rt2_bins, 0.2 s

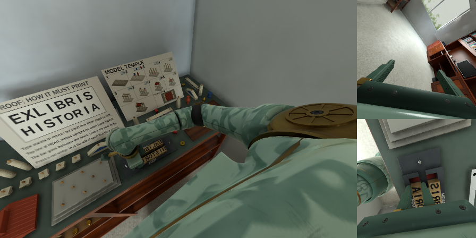R 381 -19 832, 0 0 -100, 99 -11 0, 25. L -32 376 626, -91 34 -25, 10 75 65, 110. Base. Head -38 51. Camera 121 -47 1381, 49 -39 -78, -62 -79 0

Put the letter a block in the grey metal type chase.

0 126 127 128 128 128 128 218 128 128 128 128 128 128 0 128 128 128 128 128
